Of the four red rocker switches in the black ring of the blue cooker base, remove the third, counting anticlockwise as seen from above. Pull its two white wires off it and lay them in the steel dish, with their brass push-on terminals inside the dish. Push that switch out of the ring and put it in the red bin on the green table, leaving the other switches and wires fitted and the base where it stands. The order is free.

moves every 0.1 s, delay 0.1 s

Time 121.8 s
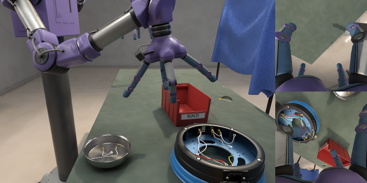C519 R525551397517598500499500600109t500436679i643500660m500565679r355500658 L499516612500600500487500401196t500610679i610500679m500390679r390500679

hold
hold
hold
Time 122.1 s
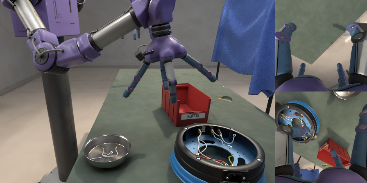C519 R525551397517598500499500600109t500436679i643500660m500565679r355500658 L499516612500600500487500401196t500610679i610500679m500390679r390500679

done
